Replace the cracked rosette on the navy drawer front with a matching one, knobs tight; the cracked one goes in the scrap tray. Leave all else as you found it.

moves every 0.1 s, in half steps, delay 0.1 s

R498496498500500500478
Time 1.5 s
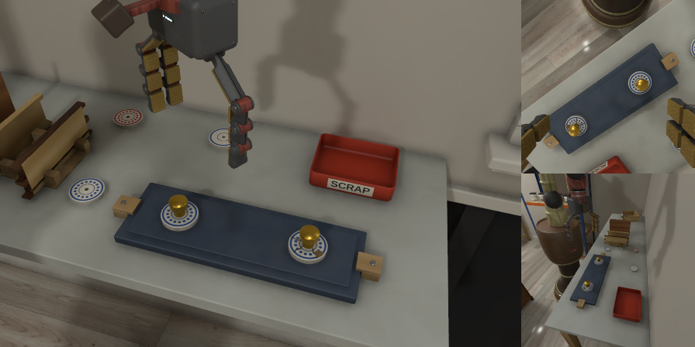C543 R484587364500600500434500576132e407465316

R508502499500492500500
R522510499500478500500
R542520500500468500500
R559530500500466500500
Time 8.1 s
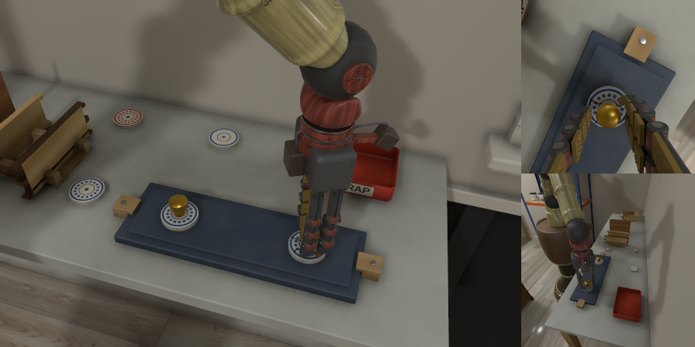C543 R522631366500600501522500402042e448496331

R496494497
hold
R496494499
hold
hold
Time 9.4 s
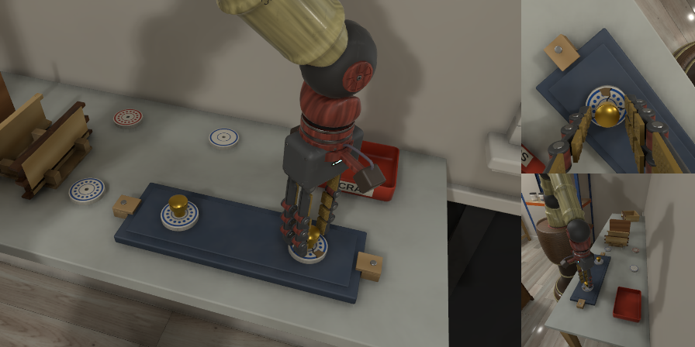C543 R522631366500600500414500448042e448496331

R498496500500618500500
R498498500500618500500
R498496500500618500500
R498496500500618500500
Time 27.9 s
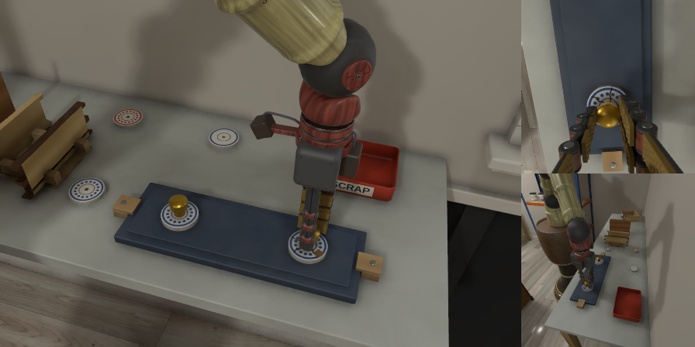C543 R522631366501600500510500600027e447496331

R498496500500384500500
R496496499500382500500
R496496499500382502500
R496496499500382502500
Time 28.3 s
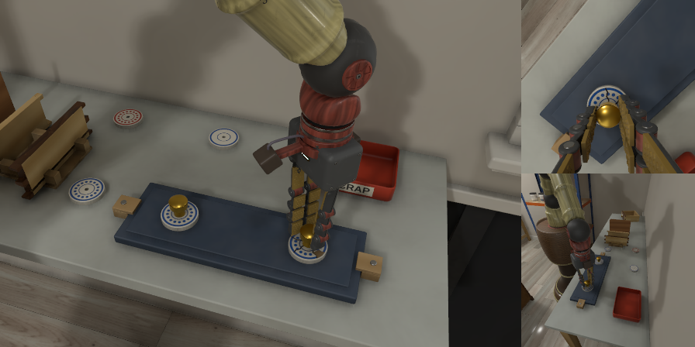C543 R522631366500600500434500575027e447496330

R496496499500382500500
R496496499500382500500
R496496499500382502500
R496496499500382502500
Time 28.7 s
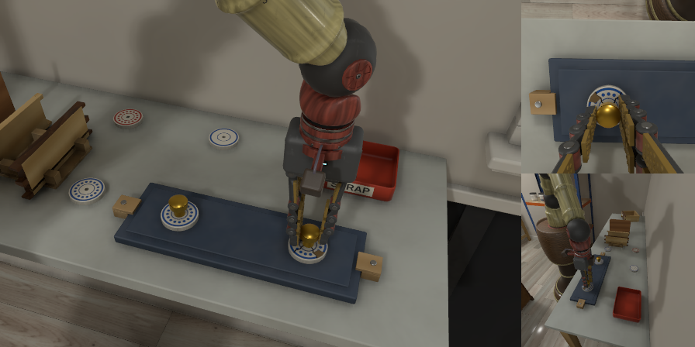C543 R522631366501600500400501501027e447496330

R496496499500382500500
R496496499500382502500
R496496499500384502500
R496496499500384500500
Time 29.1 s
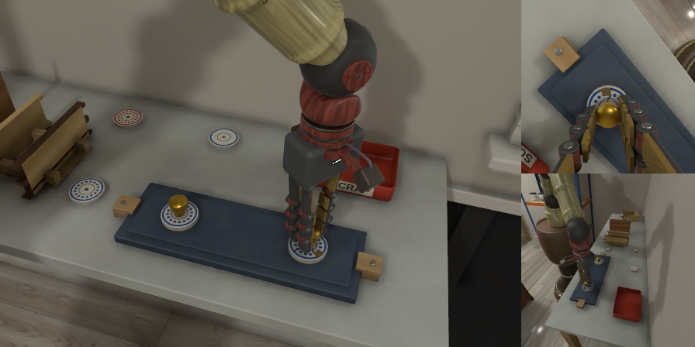C543 R522631366500600500425500434027e447496330

R496496499500382500500
R498496500500382500500
R498496500500390500515
R498496500500426500500
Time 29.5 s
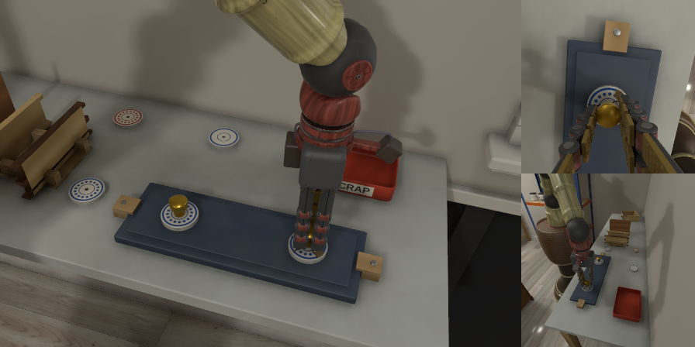C543 R522630366500600500506500400027e447496330

R498496500500464500500
hold
hold
hold
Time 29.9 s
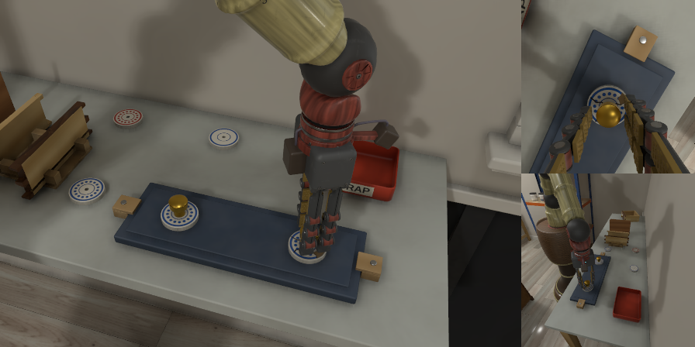C543 R522630366500600500522500403042e447496330

hold
Re515502510
hold
hold
R496498497
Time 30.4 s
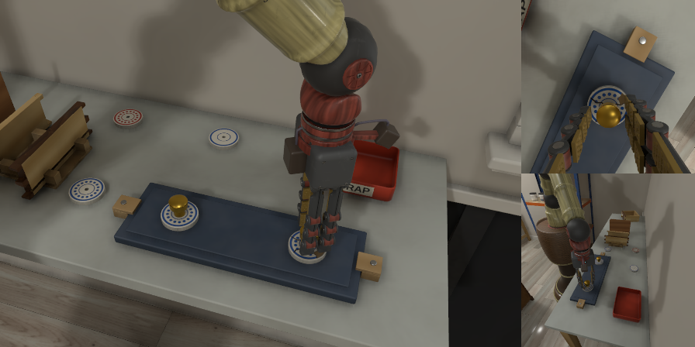C543 R522630366500600500522500402042e448496331

hold
R496496499500526500500
R498496500500570500500
R498498500498604500500
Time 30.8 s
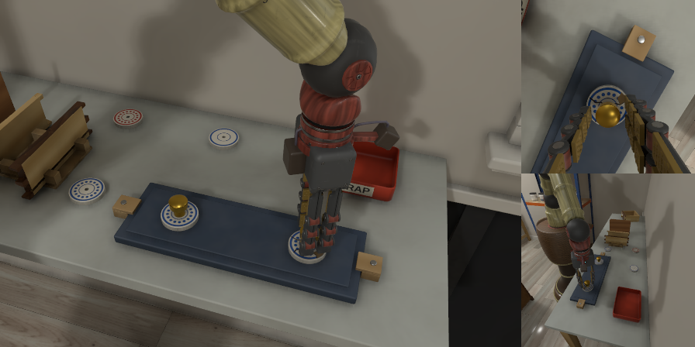C543 R522630366500600500516500401042e448496330

R498498500498616500500
R498496500500618500500
R498496500500618498500
R498496498500618498500
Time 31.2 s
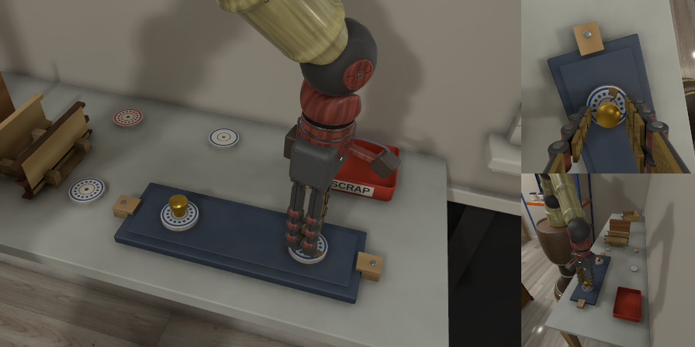C543 R522630366500600500434500425042e448496331

R498496500500618500500
R498496500500618500500
R498498500500618500500
R498498500500618500500
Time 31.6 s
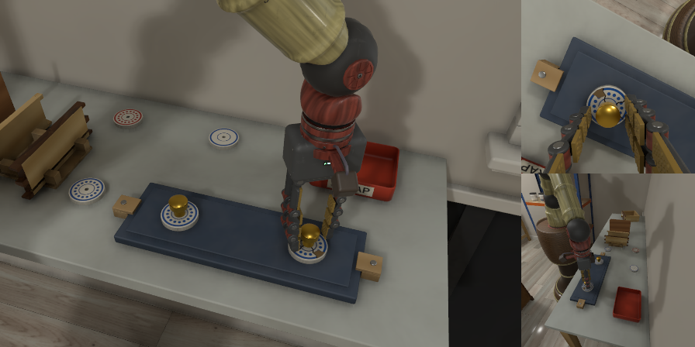C543 R522631366500600500400500498042e448496331

R498496500500618500500
R498496500500618500500
R496496497498618500500
R496496497498618500500
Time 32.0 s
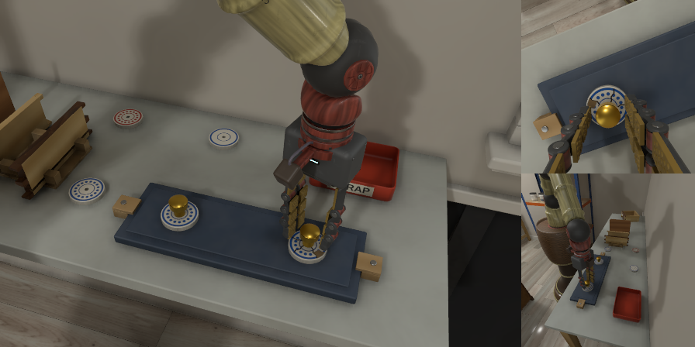C543 R522631366500600500424500565042e448496331

R498496500500618498500
R498496500500618498500
R498496500500618500500
R496496499500616500500
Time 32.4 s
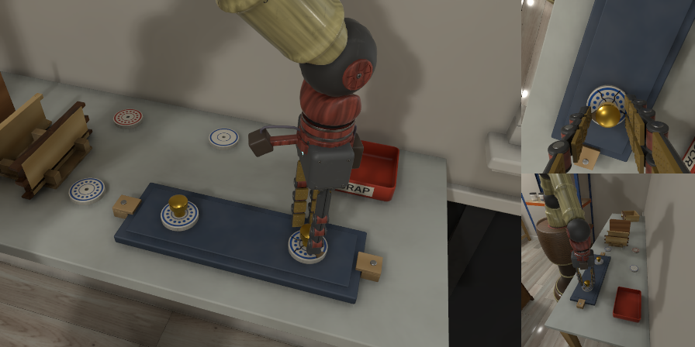C543 R522630366500600500498500600042e447496330

R498498500500618500500
R496498499500618500500
R498496498500618500500
R498496498500618498500
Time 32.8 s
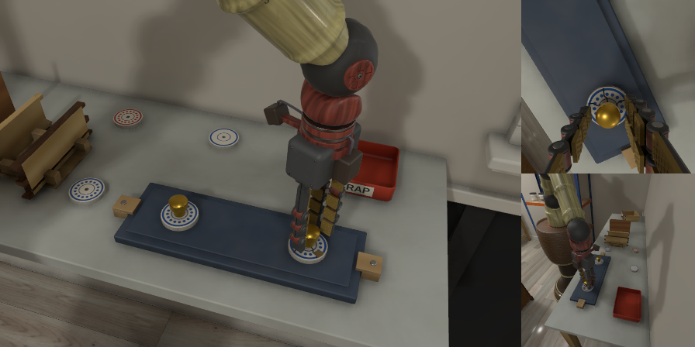C543 R522631366500600500573500569042e448496331

R498496500500618498500
R496498499500618500500
R498496500500618500500
R498496500498618500460
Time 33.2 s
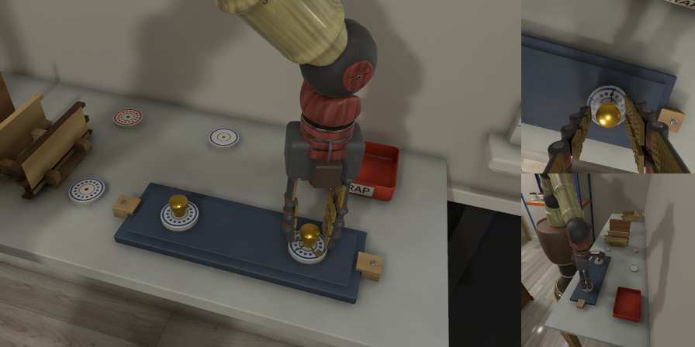C543 R522631366500600500600500492042e447496330

R498496500498618500460
R496498499500592500460
R498498500500548498500
R498496500500514498463
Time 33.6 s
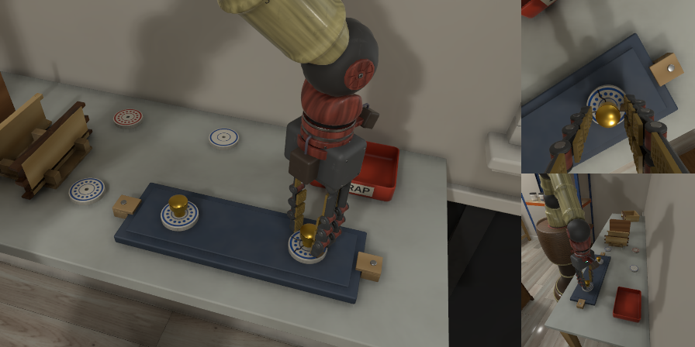C543 R522631366500600500565500424037e448496330

hold
hold
hold
hold
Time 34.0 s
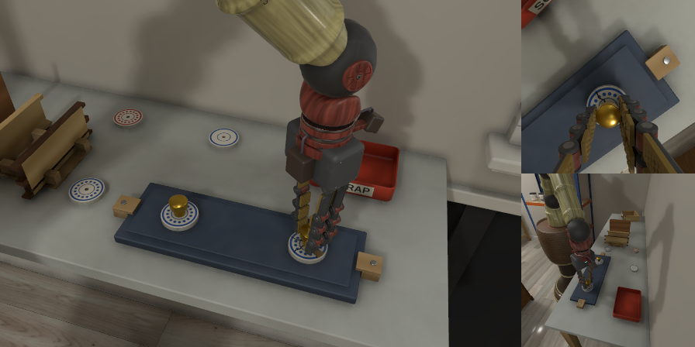C543 R522631366500600500561500420027e447496330

hold
hold
R498494500
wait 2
R500492500500454500500
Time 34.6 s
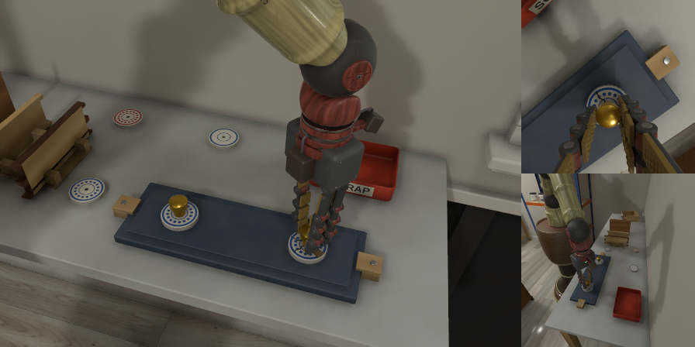C543 R522631366500600500561500421027e447496330

R500492500500408500500
R498492500500386500500
R498492500500384500500
R498492500502384500500
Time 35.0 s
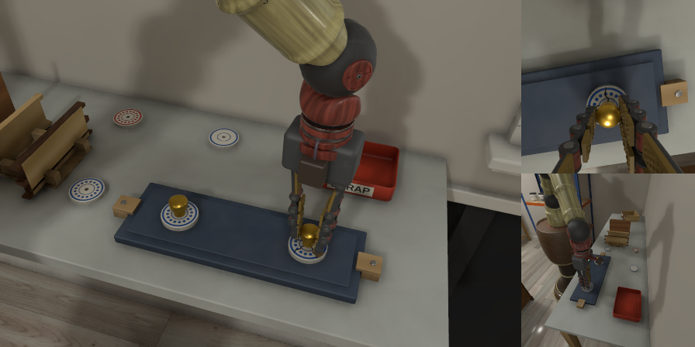C543 R522631365500600500598500479027e447496331

R498492500502384500500
R498492500500386500500
R498490500500384502500
R498490500500384502500
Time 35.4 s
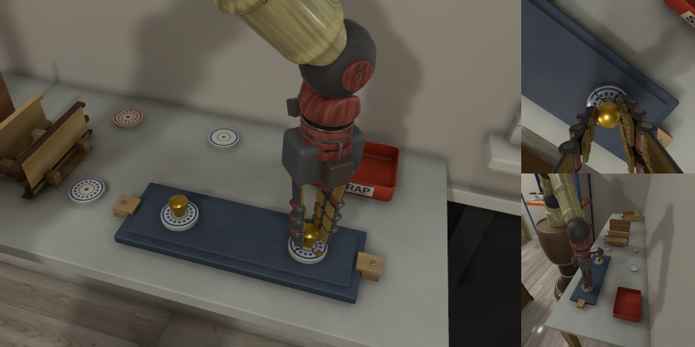C543 R522631365501600500582500557027e447496330

R498490500500384502500
R498490500500384502500
R498490500500384502500
R498490500500384500500
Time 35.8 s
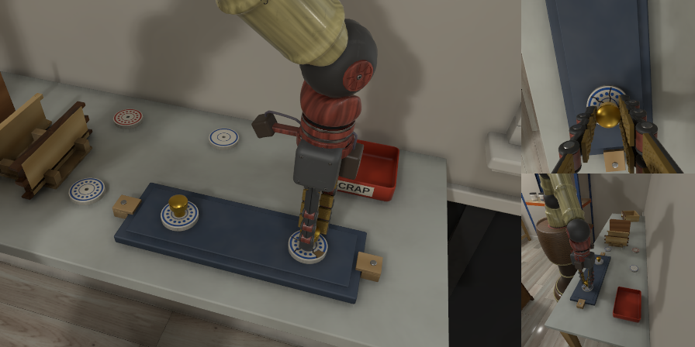C543 R522631365500600500524500597027e447496330

R496490499500384500500
R496490499500384500500
R496488499500384500500
R496488499500384500500
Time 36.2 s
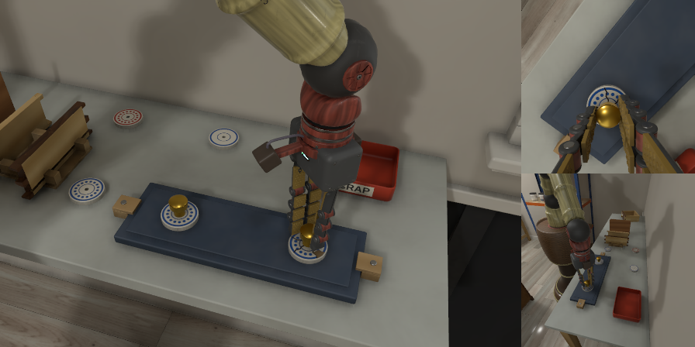C543 R522631366500600500445500584027e447496330

R496488499500384500500
R496488499500384500500
R496488497500384502500
R498488498500386502500
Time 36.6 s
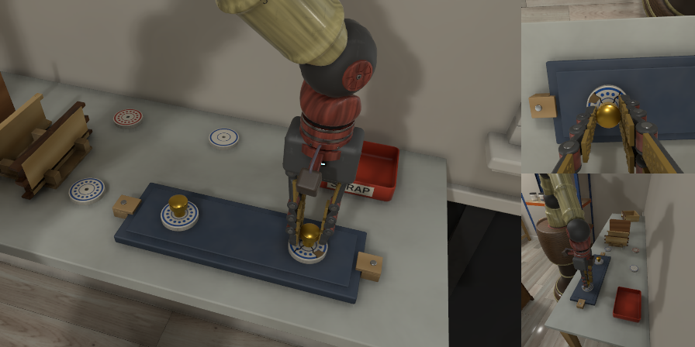C543 R522631366500600500401500517027e447496330

R498488498500386500500
R498488498500384500500
R498486498500384500500
R498486498500384500500
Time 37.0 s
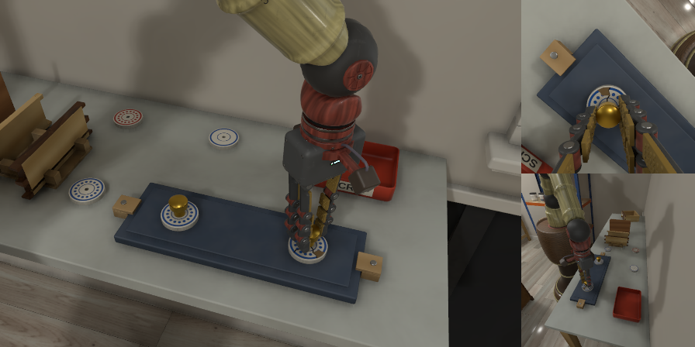C543 R522631366500600500420500440027e447496330

R498486498500384500500
R498488498500384500500
R498500500500392500500
R498502502500430500500
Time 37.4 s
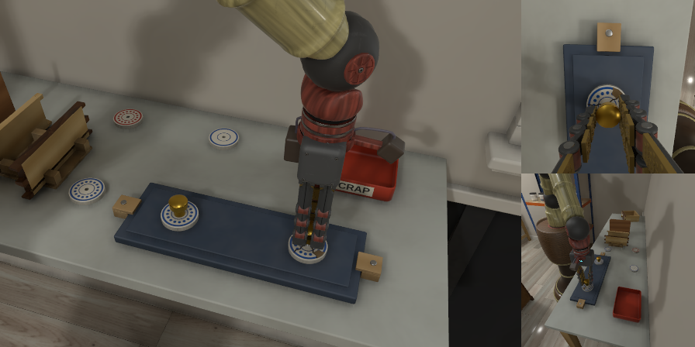C543 R522629365500600500497500400027e447496330

R498500502500472500500
hold
R496498497500500500500
hold
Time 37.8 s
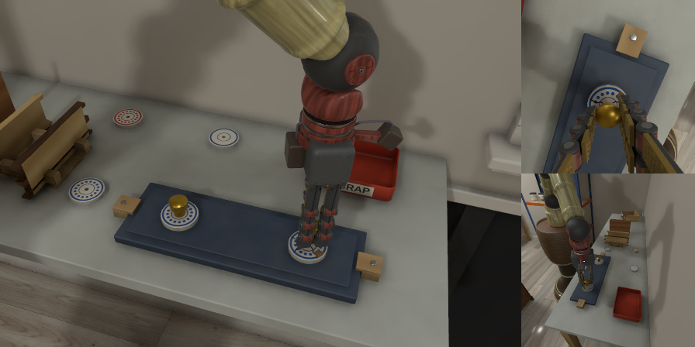C543 R522629366500600500510500401027e447496330

R498496500500502500500
R498488500500516500500
R496482499500532500500
R486476502500540498500
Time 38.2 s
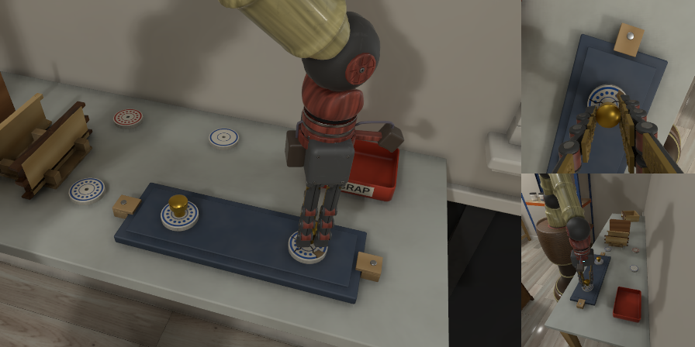C543 R522628366500600500499500400027e446495330

R471476506500542500500
R445480514500542500500
R422488521500542500500
R412494526498540500500
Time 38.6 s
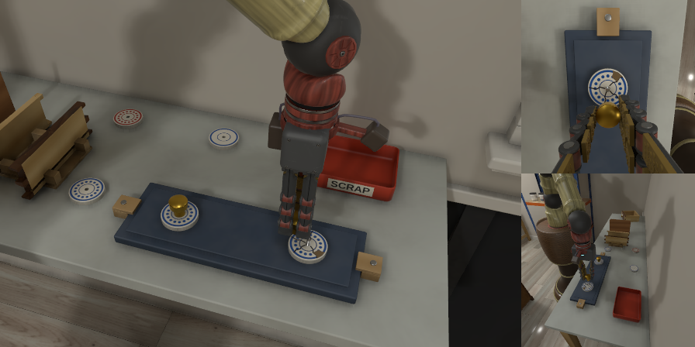C543 R515625367500600500473500404027e442492330

R416498524498540502500
R431504518500540502500
R450512511502542502500
R473524504502542500500
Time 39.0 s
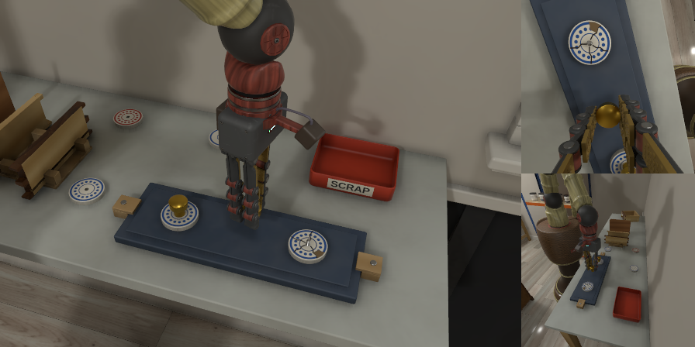C543 R499626372500600499447500415027e433487332

R490534501500540500500
R496532499500540500500
R498522500500538500531
R498510498500526500500
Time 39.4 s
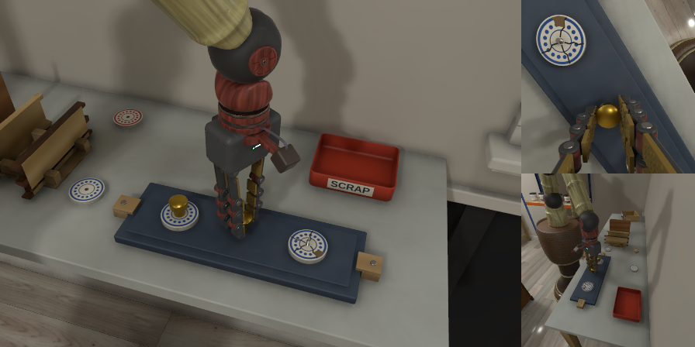C543 R497632373500600500425500434027e434489334

hold
Re513494508
hold
hold
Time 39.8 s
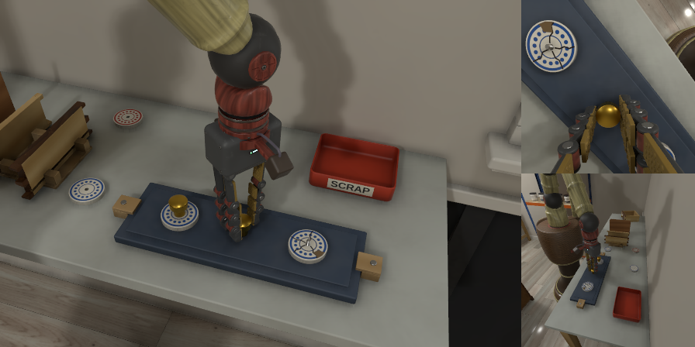C543 R497633373500600500420500440031e435489334

hold
hold
hold
hold
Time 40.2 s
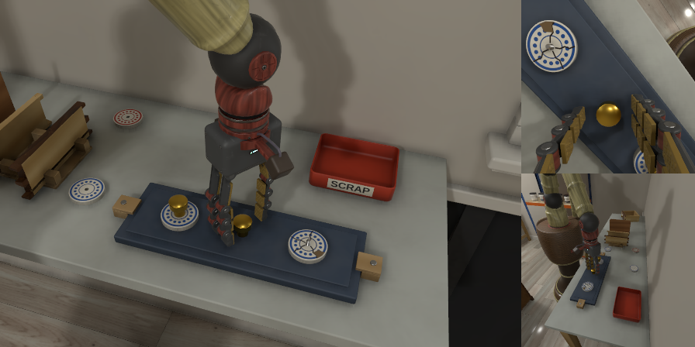C543 R497634373500600500420500440058e435489334

hold
hold
R498498498
R498500498
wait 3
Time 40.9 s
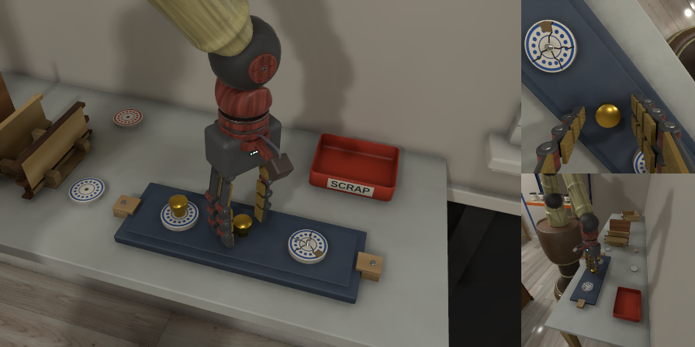C543 R497634373500600500420500440058e436489334

R498478498500512498500
R500460498500526498517
R505452497500532500500
R511462493500532500500
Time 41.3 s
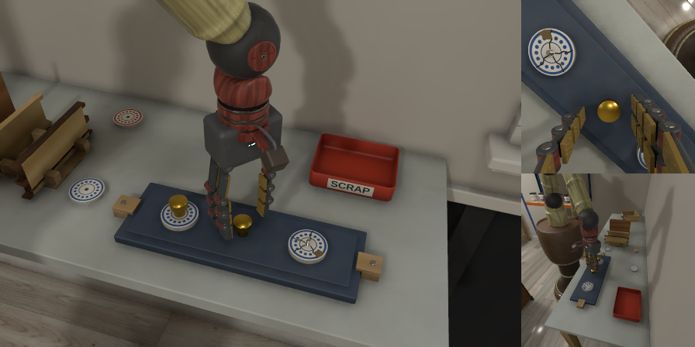C543 R497628372500600500412500452058e433486333

R534474489500532500500
R557484484500532500500
R578492477500532500500
R585498474500532500500
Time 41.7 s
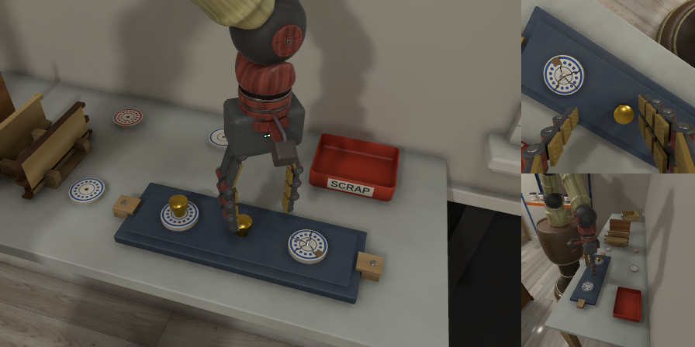C543 R506625370500600500404500471075e435487331

R578500475500532500500
R560506478500532500500
R538514487500532498500
R519524493500532498500
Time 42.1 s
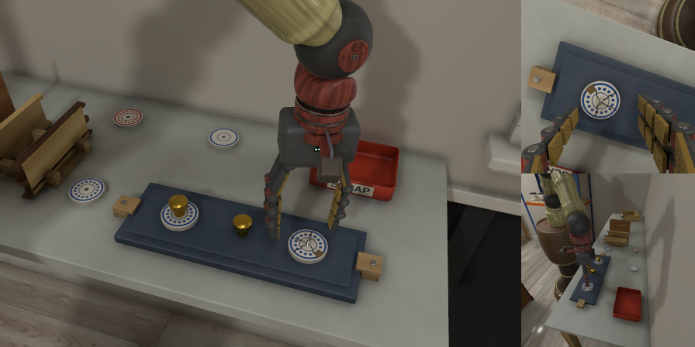C543 R521626366499600500400499493075e445493330

R504536499500532498500
R498542500500532498500
R496536499500532498500
R498522500500530498500
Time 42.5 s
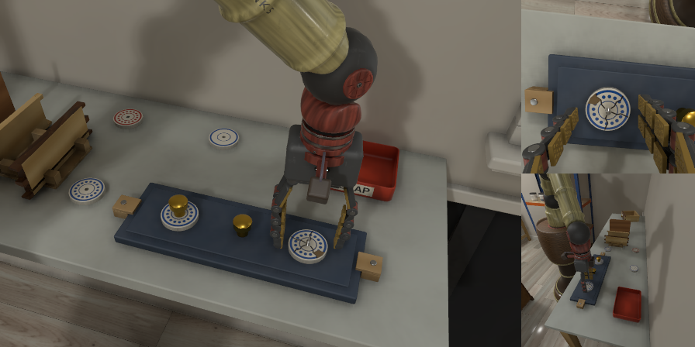C543 R522635365500600500402500519075e449498331

R498508500500520500500
hold
hold
R498496498500498498478
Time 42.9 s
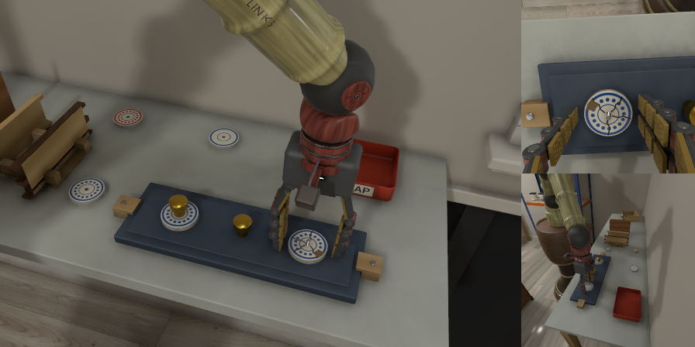C543 R522636365500600500404500528075e450499331

hold
R496498499500500500500
hold
hold
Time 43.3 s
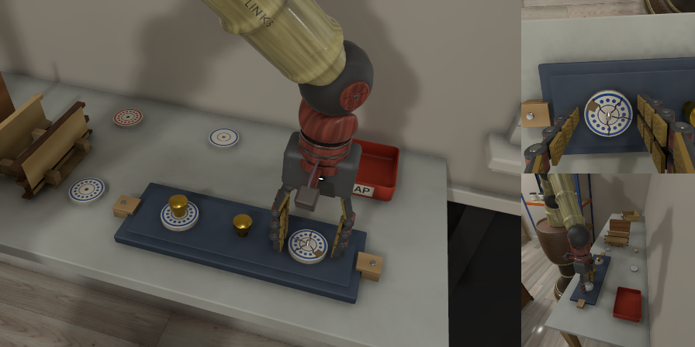C543 R522636365500600500404500528070e450499331

hold
hold
hold
R498496500500500500494
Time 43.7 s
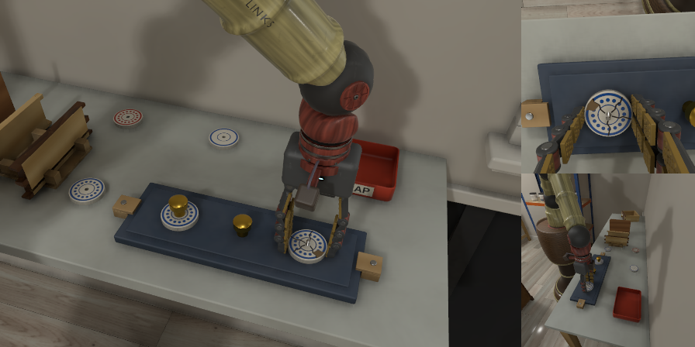C543 R522637365500600500404500528058e450499331

hold
hold
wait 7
R496484499
R496472499
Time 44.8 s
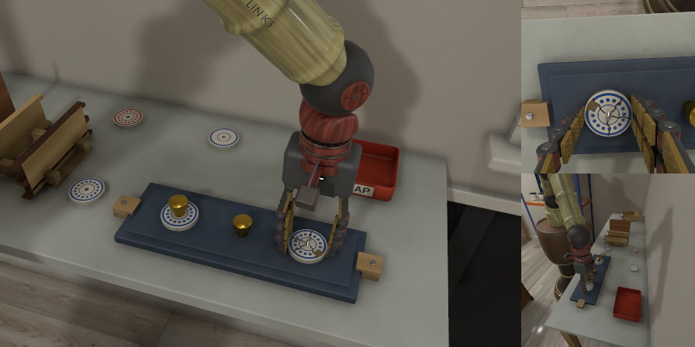C543 R522637365500600500404500528058e450499331

R498464500
R498464502
R501460508500498500500
R508454517
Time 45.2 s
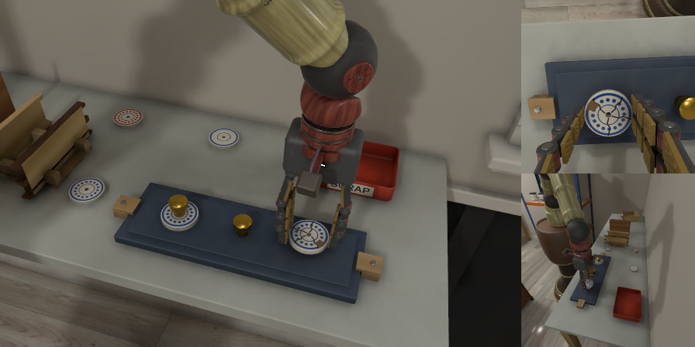C543 R522630366500600500404500528058e448496330

R522454542
R533462563
R541478583
R545488593500498498500
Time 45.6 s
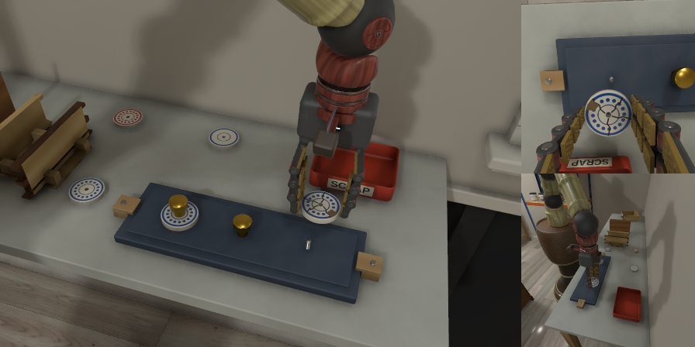C543 R529622378499600500404499527058e449499336

R549494596
R547494596
R547496594
R546500591
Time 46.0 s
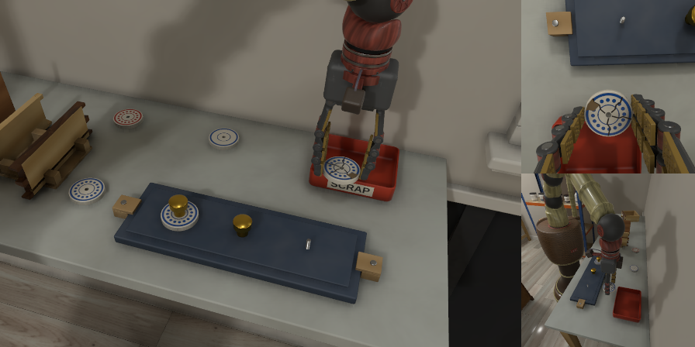C543 R538622395499600499403500526058e454509344

R543506583
R536512572
R527520552502498498500
R516524533
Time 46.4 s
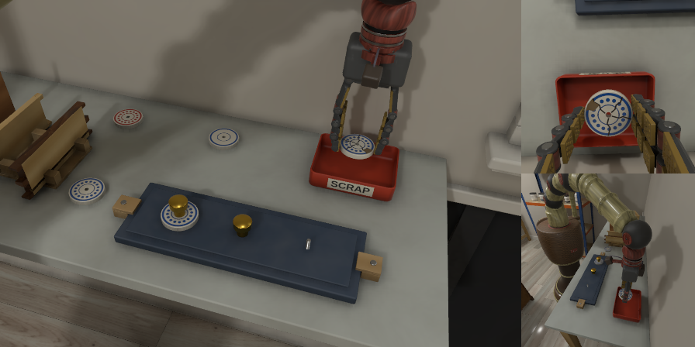C543 R547624412500600499403500526058e461527354

R504516513
hold
R497494495
hold
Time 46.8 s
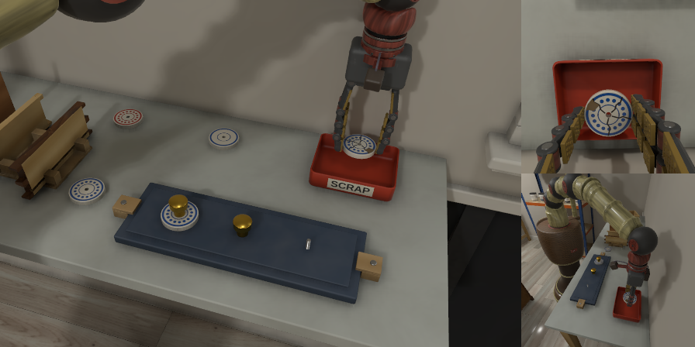C543 R548627415500600500403500525058e463534356

hold
hold
R498498498
hold
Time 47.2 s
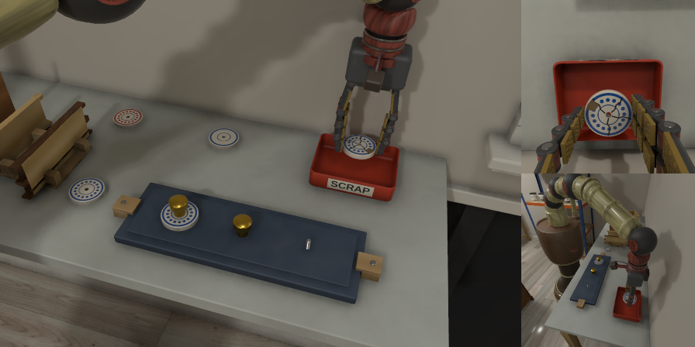C543 R548627415500600500403500525058e463535357

hold
R497496495
hold
hold
R495516495
